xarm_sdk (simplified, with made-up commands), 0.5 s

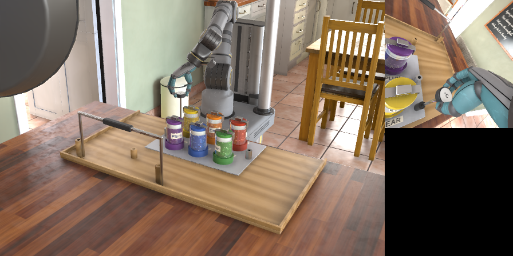R 312 -17 149, 0 1 -100, 65 -76 -1, 27, tips 13 19 104, 20 59 105, 6 59 105. Base. Camera 1576 774 705, -78 -46 -42, -51 86 2
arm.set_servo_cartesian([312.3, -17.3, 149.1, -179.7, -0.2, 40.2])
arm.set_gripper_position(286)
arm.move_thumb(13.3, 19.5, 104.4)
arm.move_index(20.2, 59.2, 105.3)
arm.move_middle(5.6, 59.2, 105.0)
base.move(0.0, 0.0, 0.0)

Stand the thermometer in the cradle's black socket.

arm.set_servo_cartesian([312.6, -16.8, 131.1, -179.7, -0.2, 40.3])
arm.set_gripper_position(272)
arm.move_thumb(13.4, 19.3, 104.4)
arm.move_index(20.2, 59.6, 105.8)
arm.move_middle(5.5, 59.1, 104.9)
base.move(0.0, -0.1, 0.0)
